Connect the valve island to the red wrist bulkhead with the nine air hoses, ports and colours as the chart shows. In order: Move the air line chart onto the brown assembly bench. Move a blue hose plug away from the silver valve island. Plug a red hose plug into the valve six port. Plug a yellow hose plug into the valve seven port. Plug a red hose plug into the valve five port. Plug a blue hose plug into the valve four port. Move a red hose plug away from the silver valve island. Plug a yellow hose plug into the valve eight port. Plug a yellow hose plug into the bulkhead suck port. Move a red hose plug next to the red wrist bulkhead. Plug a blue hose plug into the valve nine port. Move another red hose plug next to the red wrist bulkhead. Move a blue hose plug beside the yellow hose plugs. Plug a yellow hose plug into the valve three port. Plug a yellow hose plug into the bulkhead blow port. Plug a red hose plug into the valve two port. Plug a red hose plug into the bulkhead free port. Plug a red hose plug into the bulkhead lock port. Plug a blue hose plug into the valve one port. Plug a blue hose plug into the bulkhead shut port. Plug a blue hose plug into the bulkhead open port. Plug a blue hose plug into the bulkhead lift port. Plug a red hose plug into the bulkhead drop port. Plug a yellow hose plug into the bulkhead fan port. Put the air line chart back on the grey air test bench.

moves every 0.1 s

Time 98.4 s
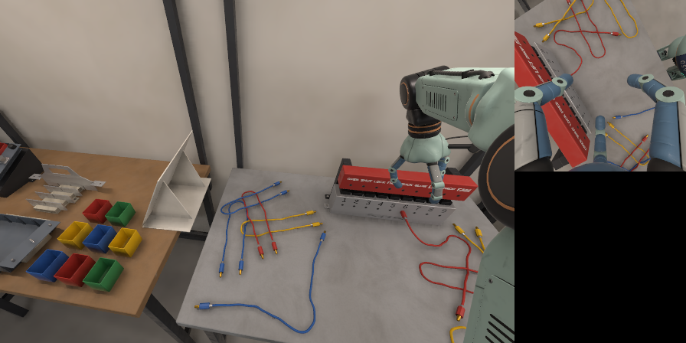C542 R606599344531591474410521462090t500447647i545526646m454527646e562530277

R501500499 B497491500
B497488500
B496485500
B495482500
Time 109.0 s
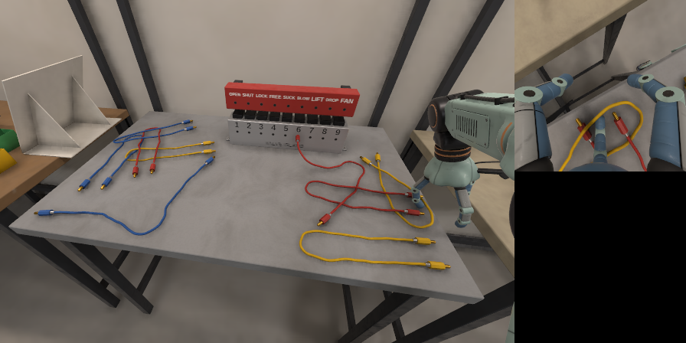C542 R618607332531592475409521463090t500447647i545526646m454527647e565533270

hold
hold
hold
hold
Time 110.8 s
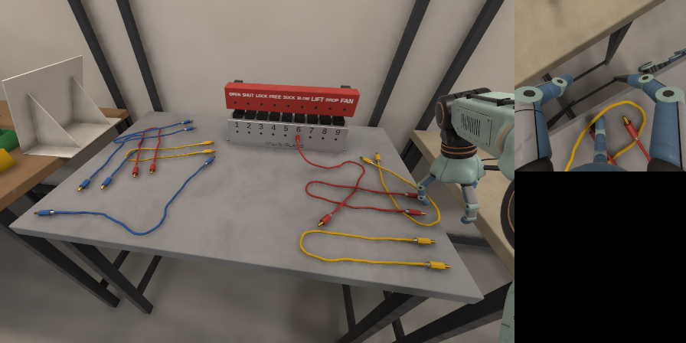C542 R623607335531592475409520463090t500447647i545526646m454527647e568537273

hold
Rm500500499
hold
Rt500506500i495497500m505497500
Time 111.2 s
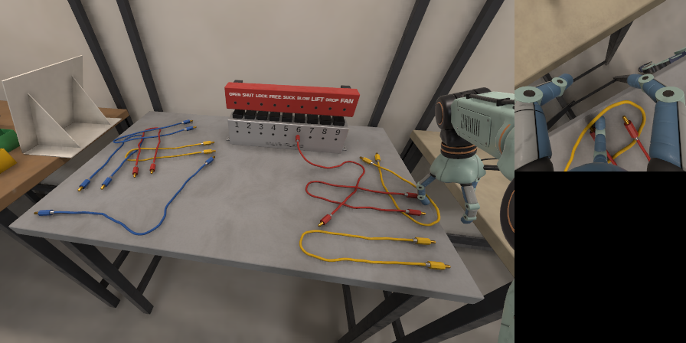C542 R623607335531592475409521463090t500447647i545526646m454527646e568537273

R497500500t500512497i489494496m511494497
R492500500t500512495i490494495m511494496
R488499500t500511492i489494490m510494492
R485498500t500511489i489493489m512493488
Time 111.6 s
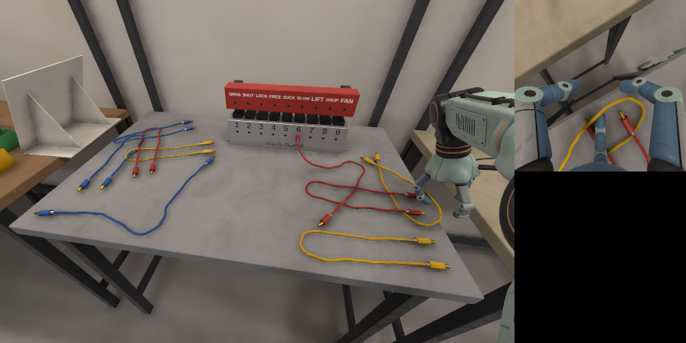C542 R619607335531592475409521463059t500462640i532519639m467520640e567536272

R485495500t500512491i490494492m510493491
R486491501i491494496m510494495
R489488501501501498500i492496499m508495498
R491486501502503497500i495497499
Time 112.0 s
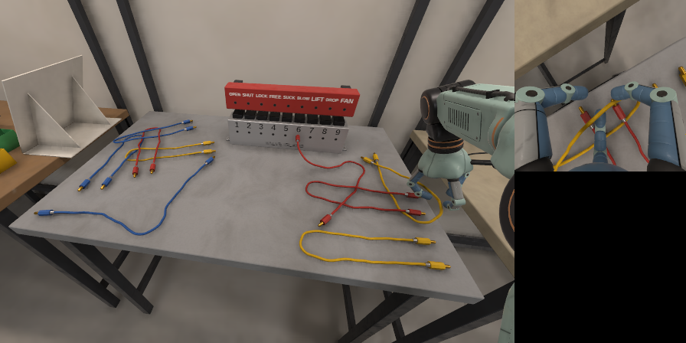C542 R614603335532591475409522464037t500473633i522513633m477513633e564534270

R491487504504505495500t500502499
R490490507505507492500t500505500
R489494509506508491500t500502498i490494496m510494496
R488497510506509490500t500503500i499500500m501499500
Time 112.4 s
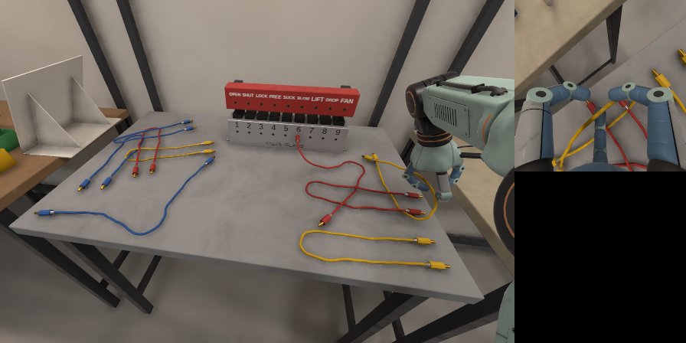C542 R610599338540589478410534475029t500476632i519510632m481511633e560532269

R489500510507509490500t500503499i495498498m505497498
R489502511507509491500t500502501i503503501m497502501
R490502510507509491500
R490503510507509491500i503503502m497502501
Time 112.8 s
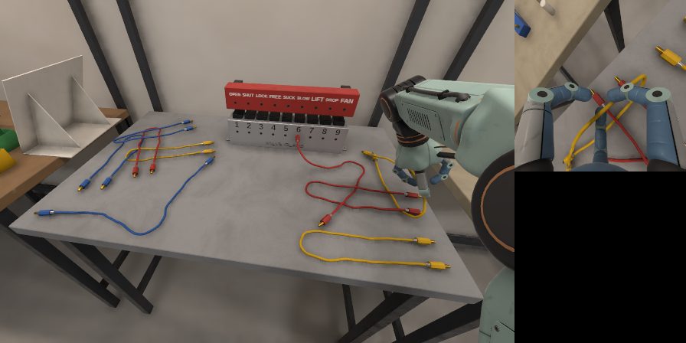C542 R605599343551584481414551494026t500478632i518509631m482512633e557533271

R490504510508508492500i503504502m498500500
R489504511509507492500i503504502
R488504512509507492500
R489504511508506493500i503504502m499498499
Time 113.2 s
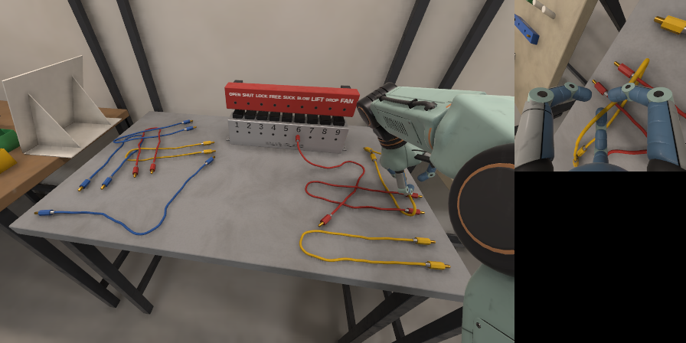C542 R600600348559579485421561510029t500478633i519510632m481513633e554534273

R491503509506504495500m499497499
R494502506504502497500
R497502504i502503502m500497499
hold
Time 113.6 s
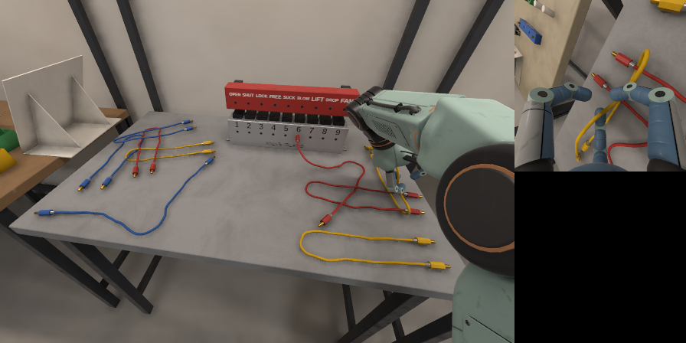C542 R598601351562577487424563515030t500478633i520512633m480512633e552535274

hold
Ri501502502m501497499
Ri501501501m501497498
hold
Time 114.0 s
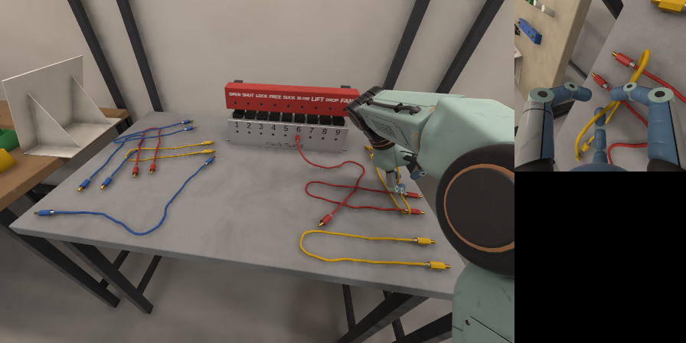C542 R598601351562577487424563515029t500478633i520512633m481511633e552535274

Ri500501501
Ri500501501
hold
Rt500494500i506504500m495502499
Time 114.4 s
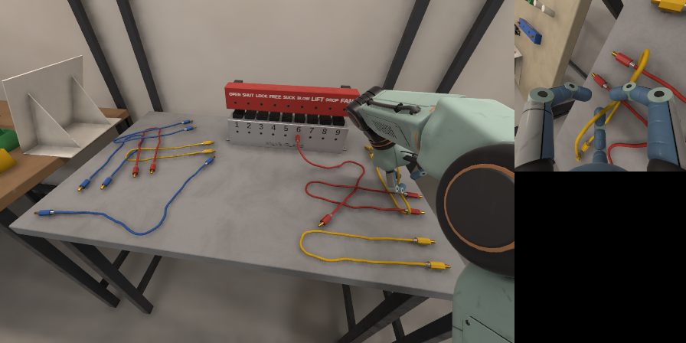C542 R599601351562577487424563515029t500478633i520511633m481510632e552535274

R497502501501500503500t500488504i519512510m482509510
R494505503502500507500t500483511i523514514m478511514
R493506503502500508500t500485513i524515514m478511514
R492506503502500508500i518511507m482510508
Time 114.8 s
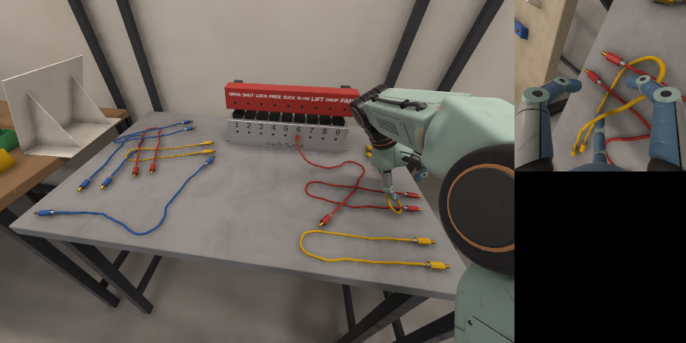C542 R596603352554583489419556516078t500459645i545527648m457523647e553535274

R492506503502500508500i501500501m489507504
R492506503501500507500i492495498m495503502
R492506504501500508500t500498500i490493498m507497499
R493506504502500508500i494496499m511495498
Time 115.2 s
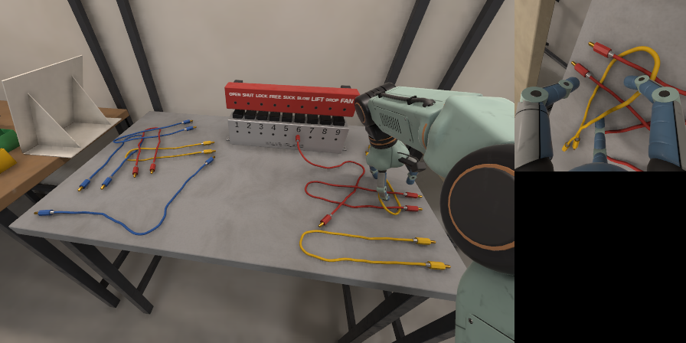C542 R592606353546588490413547517081t500457647i541524647m451527649e554535274

R493505503502500508500m510495498
R493505502501500507500m506497498
R492503504501500505500
R491501505
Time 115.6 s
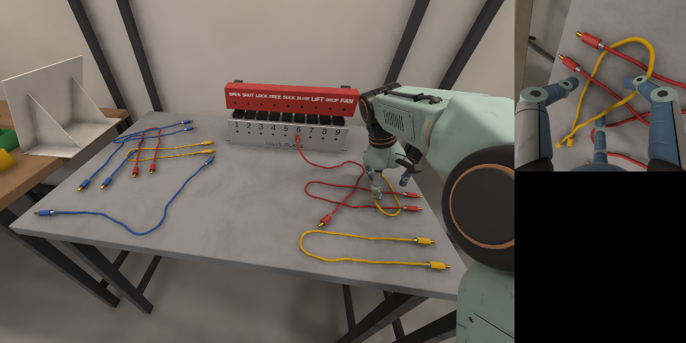C542 R588608355537593493409537518072t500456647i539522647m462522647e555536275

R489499505
R488498505
R487496505
R488494504
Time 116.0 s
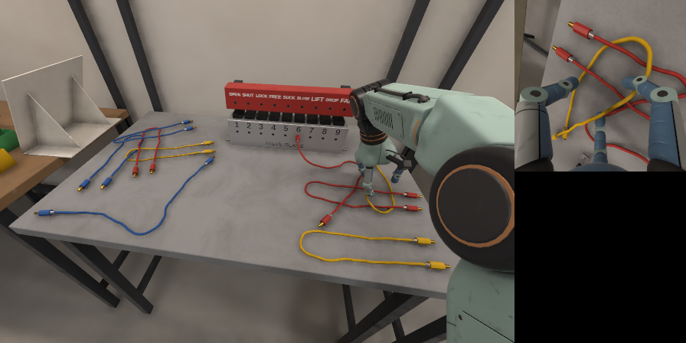C542 R584607357537593493409537518072t500456647i539522647m462522646e553537276

R493496502
R498499501
hold
hold
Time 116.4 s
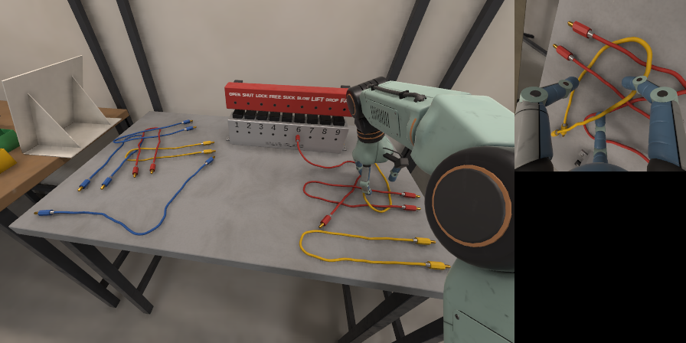C542 R582606358537593493409537518072t500456647i539522647m462522646e552537277

R506496499
R513491497
R520486495500500501500
R525484493500500502500
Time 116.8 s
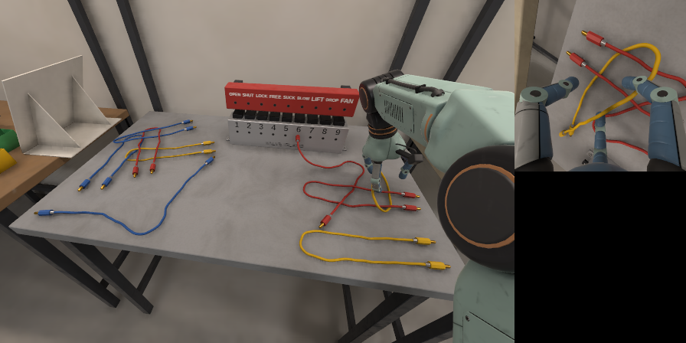C542 R588602356536593493409536518072t500456647i539522647m462522646e554536275

R529486492501500502500
R531489492501500502500
R532494491500500502500
R533498491500500503500
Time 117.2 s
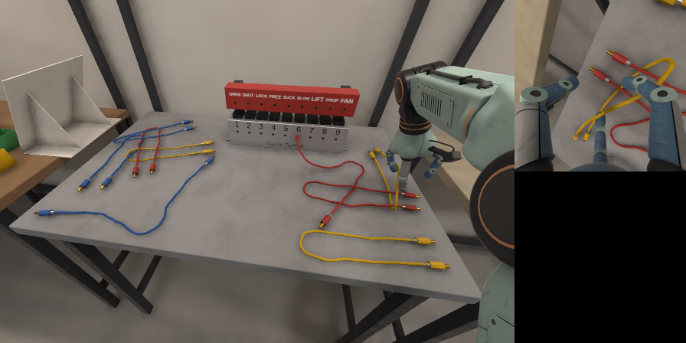C542 R600598353532594493407533519072t500456647i539522647m462522646e559535273

R532501490501500503500
R532505490501500502500
R531509490500500502500
R529512491500500502500
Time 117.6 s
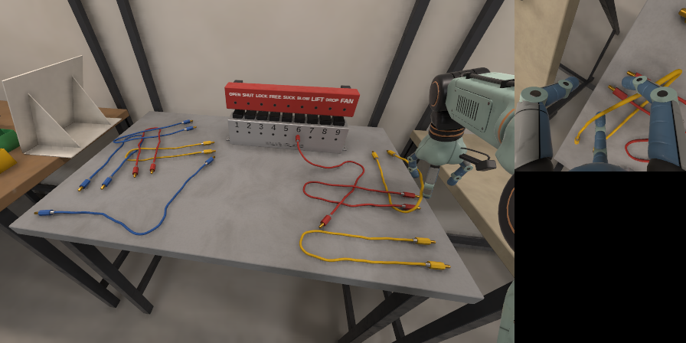C542 R616601348528596494406528519072t500456647i539522647m462522646e565535271

R527514491500501502500
R523514492
R517512494501500501500
R512509495
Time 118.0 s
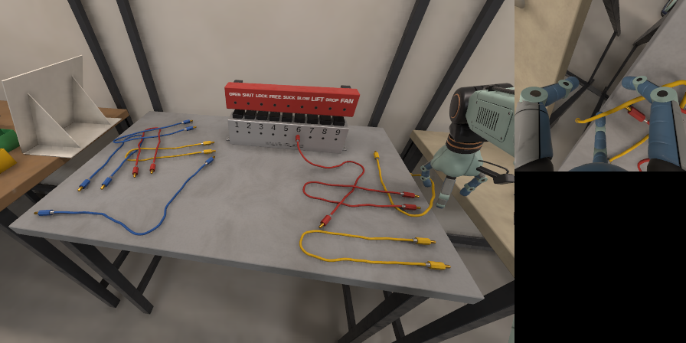C542 R624606345526596495405526519072t500456647i539522647m462522646e569536271

R506504497
hold
hold
hold
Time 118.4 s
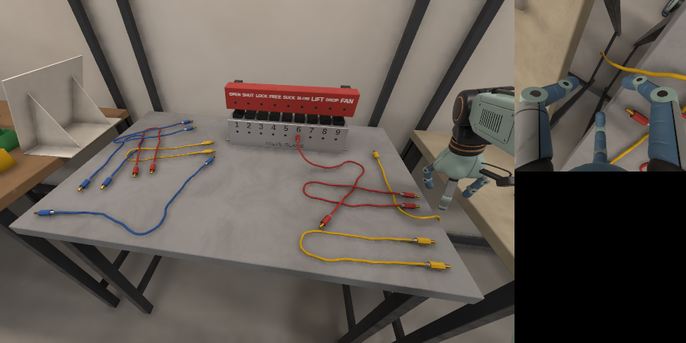C542 R625607344526597495405526519072t500456647i539522647m462522646e570536271

hold
hold
hold
hold
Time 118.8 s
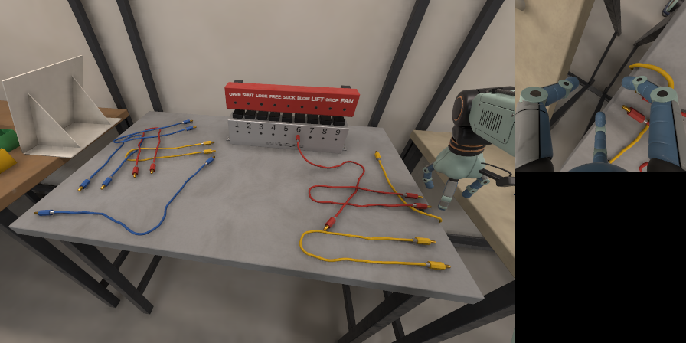C542 R625607344526597495405526519072t500456647i539522647m462522646e570536271

hold
hold
hold
hold
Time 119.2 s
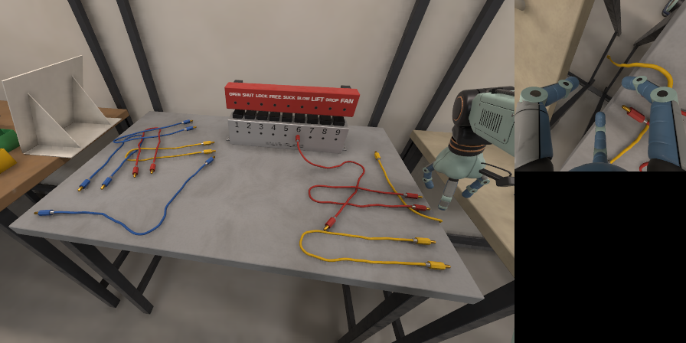C542 R625607344526597495405526519072t500456647i539522647m462522646e570536271

hold
hold
hold
hold
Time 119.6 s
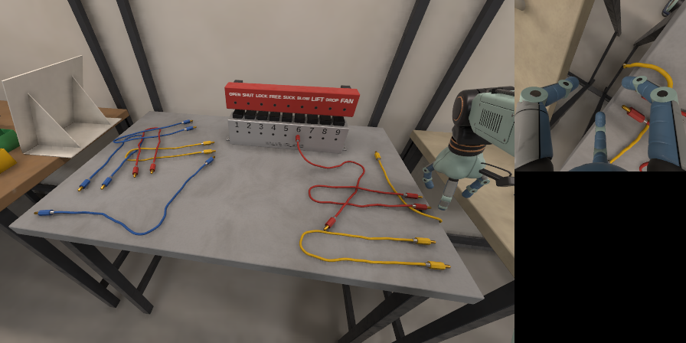C542 R625607344526597495405526519072t500456647i539522647m462522646e570536271

hold
hold
hold
R497490501t500502498i498499497m502499497
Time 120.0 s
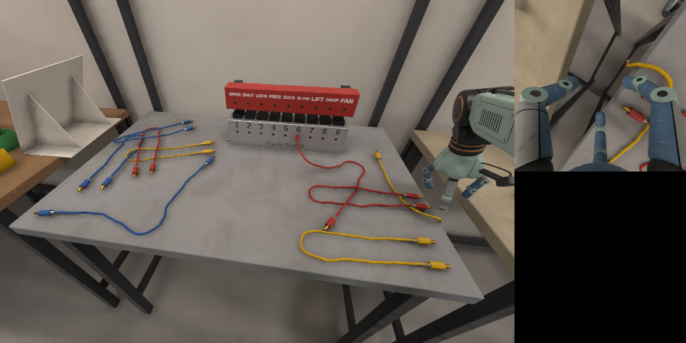C542 R625607344526597495405526519072t500456647i538522647m462522646e570536271

R491480503t500508492i489494486m510494486
R475476507499500496500t500511488m510494487
R459478511498500491500t500511488i491495490m509494490
R449481514497500486500t500509493i491495496m509495497
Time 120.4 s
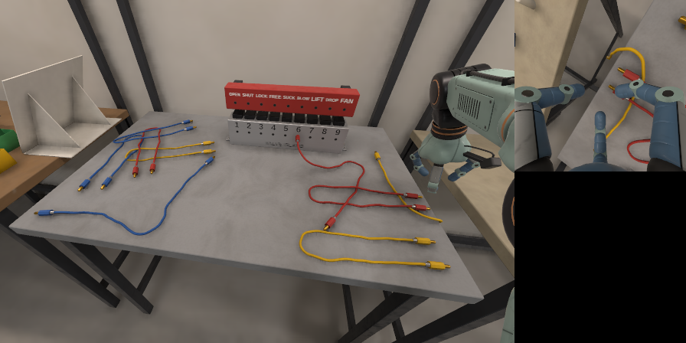C542 R612597348535593493408536519045t500469634i527515633m474515633e564533270

R449486514496500483500i492495499m508495499
R453497513496500482500t500503500i495497500m505497500
R460507511497500483500t500504500i497498500m503498500
R479516506498500487500t500506500
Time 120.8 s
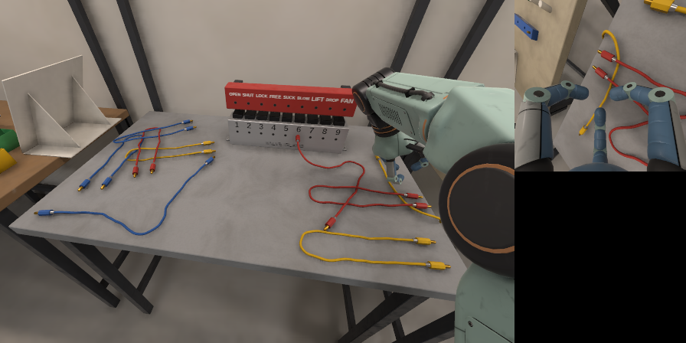C542 R594596353558581489421559516031t500474633i520511633m480511633e553535274

R498521501498500492500t500502498i493496497m506497497
R504515499t500502500i499500500m501500500
R502506499t500501500m499501500
R501501500500500500500
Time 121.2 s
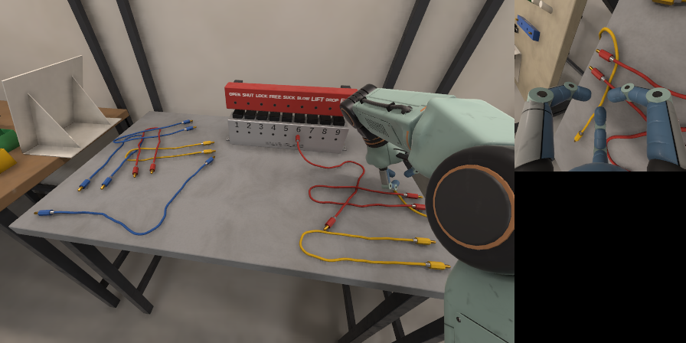C542 R595601353562578487424563515027t500477633i518511632m482511632e551536276

hold
R500500500
hold
hold
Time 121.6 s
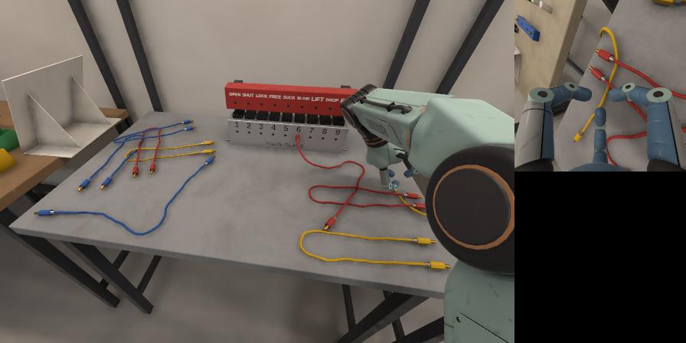C542 R595601353562578487424563515028t500478633i518511633m481511632e551536276

hold
hold
hold
hold
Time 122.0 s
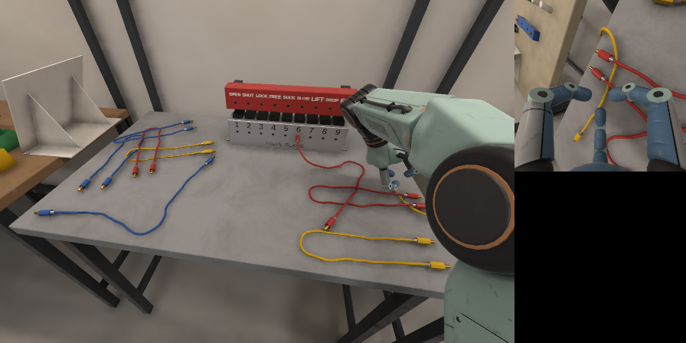C542 R595601353562578487424563515028t500478633i518511633m481511632e551536276

hold
hold
hold
hold
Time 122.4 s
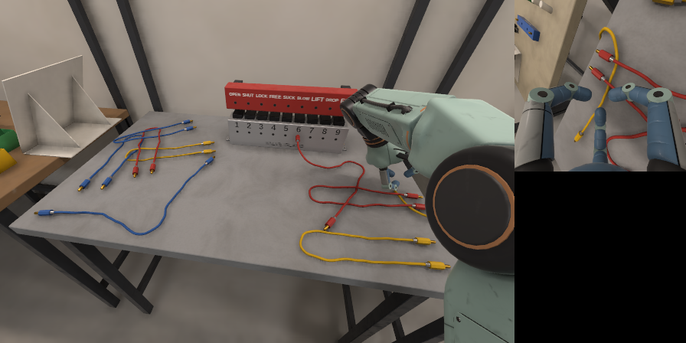C542 R595601353562578487424563515028t500478633i518511633m481511632e551536276

hold
hold
hold
hold
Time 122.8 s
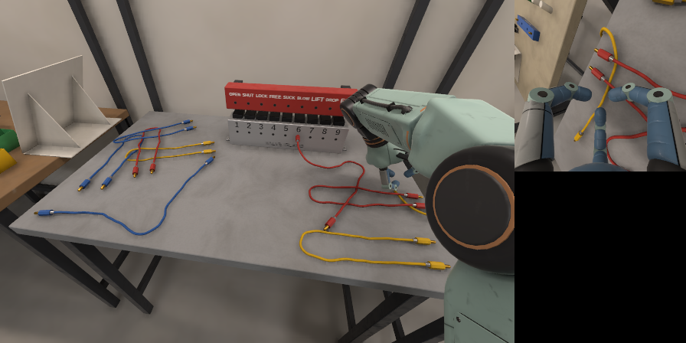C542 R595601353562578487424563515028t500478633i518511633m481511632e551536276

hold
hold
hold
hold
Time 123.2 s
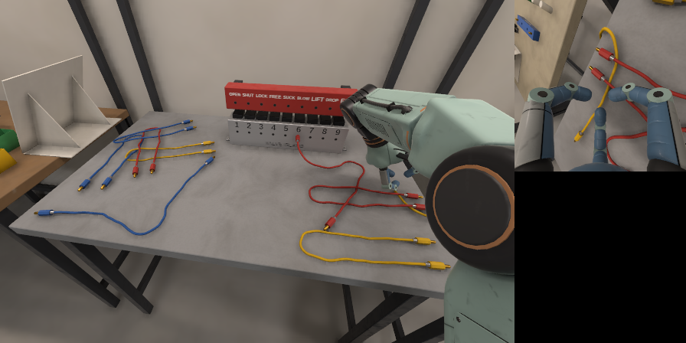C542 R595601353562578487424563515028t500478633i518511633m481511632e551536276

hold
hold
hold
hold
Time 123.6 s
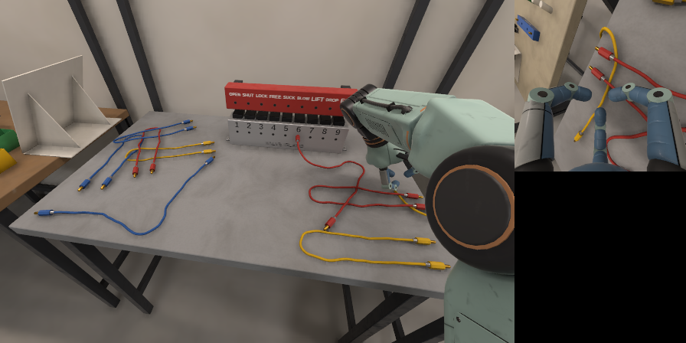C542 R595601353562578487424563515028t500478633i518511633m481511632e551536276

hold
hold
hold
hold
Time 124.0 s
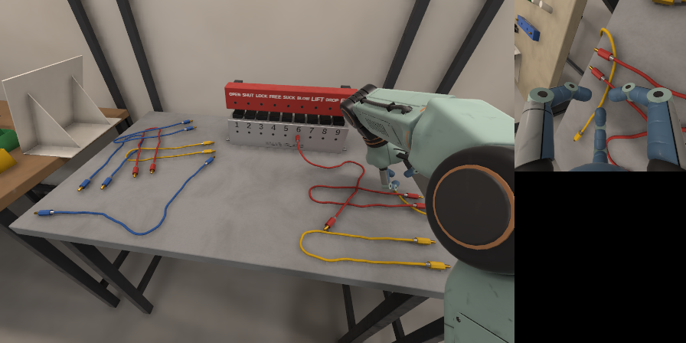C542 R595601353562578487424563515028t500478633i518511633m481511632e551536276

hold
hold
hold
hold
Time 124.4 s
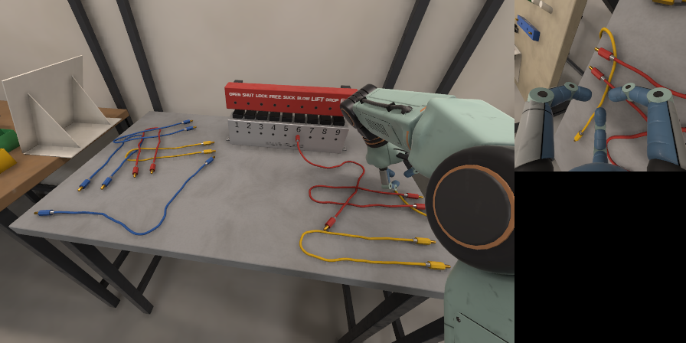C542 R595601353562578487424563515028t500478633i518511633m481511632e551536276

hold
hold
hold
hold
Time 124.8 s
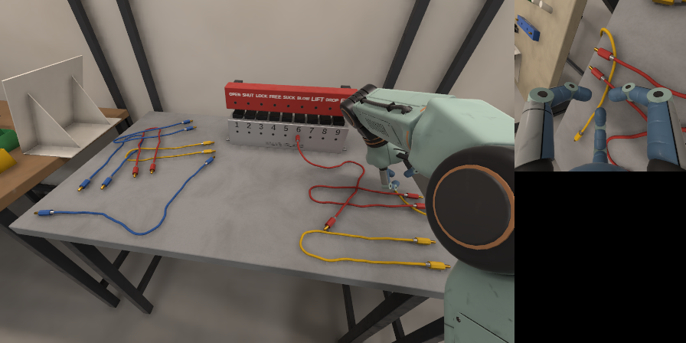C542 R595601353562578487424563515028t500478633i518511633m481511632e551536276

hold
hold
hold
hold
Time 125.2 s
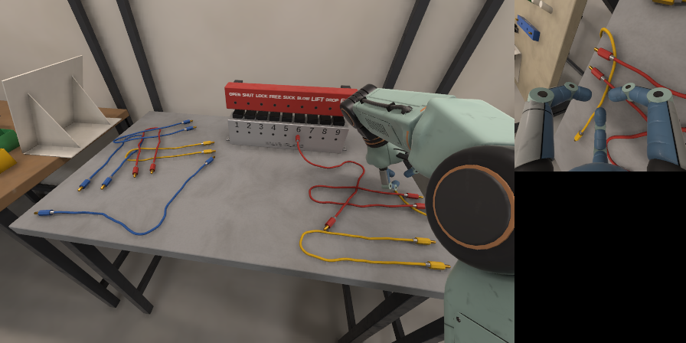C542 R595601353562578487424563515028t500478633i518511633m481511632e551536276

hold
hold
hold
hold
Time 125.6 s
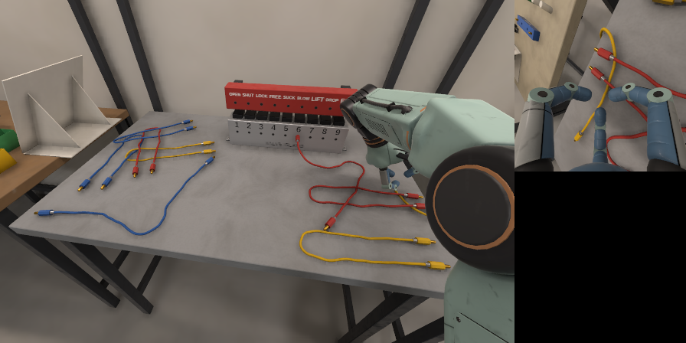C542 R595601353562578487424563515028t500478633i518511633m481511632e551536276

hold
hold
hold
hold
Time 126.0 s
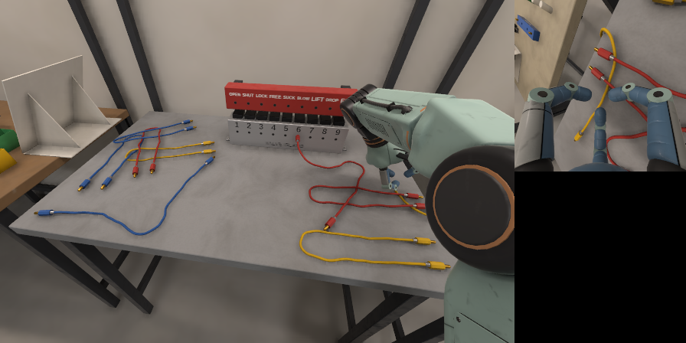C542 R595601353562578487424563515028t500478633i518511633m481511632e551536276

hold
hold
hold
hold
